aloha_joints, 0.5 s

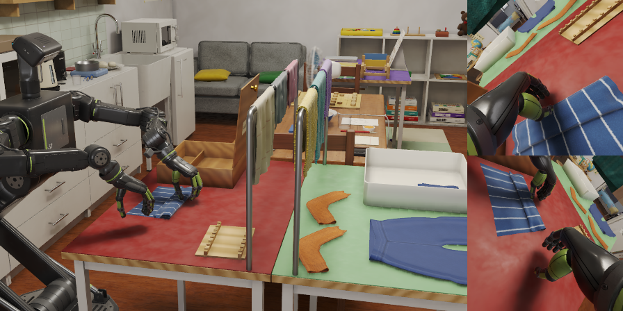R joints 97 66 -102 113 -95 48 -171, 471 -226 834, 0 0 -100, 76 65 0, 50, tips 15 14 125, 21 79 126, 4 80 125, -12 80 122, -27 82 109. L joints 78 17 -83 90 41 -77 75, 569 -8 808, 6 -6 -100, -100 3 -6, 20, tips 15 -30 124, 21 -65 125, 4 -66 125, -12 -66 122, -28 -68 109. Torso joints 288. Base. Camera 1136 -1747 1527, -22 93 -30, 97 22 -1
[1.362, 0.303, -1.452, 1.577, 0.713, -1.348, 1.307, 0.21, 0.015, -0.030, 0.124, 0.021, -0.065, 0.125, 0.004, -0.066, 0.125, -0.012, -0.066, 0.122, -0.028, -0.068, 0.109, 1.698, 1.157, -1.775, 1.978, -1.651, 0.830, -2.988, 0.52, 0.015, 0.014, 0.125, 0.021, 0.079, 0.126, 0.004, 0.080, 0.125, -0.012, 0.080, 0.122, -0.027, 0.082, 0.109, 0.288, 0.000, 0.000, 0.000]

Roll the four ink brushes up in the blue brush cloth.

[1.368, 0.322, -1.476, 1.649, 0.709, -1.375, 1.359, 0.24, 0.015, -0.027, 0.124, 0.021, -0.065, 0.125, 0.004, -0.065, 0.125, -0.012, -0.066, 0.122, -0.028, -0.069, 0.109, 1.697, 1.156, -1.775, 1.977, -1.651, 0.830, -2.988, 0.52, 0.015, 0.014, 0.125, 0.021, 0.079, 0.126, 0.004, 0.080, 0.125, -0.012, 0.080, 0.122, -0.027, 0.083, 0.109, 0.288, 0.000, 0.000, 0.000]
